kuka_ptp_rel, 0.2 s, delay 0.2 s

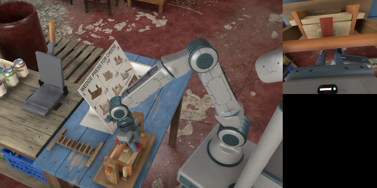R joints -14 25 33 109 -4 66 32, 346 284 938, -30 -9 -95, 29 -96 0, 27. Torso joints 459. Base. Camera -80 753 1888, 46 -54 -71, -76 -65 0

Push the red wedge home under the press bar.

PTP_REL {A1 -0.10, A2 0.06, A3 -0.06, A4 -0.07, A5 -0.15, A6 -0.09, A7 0.13}
GRIP(17.2)
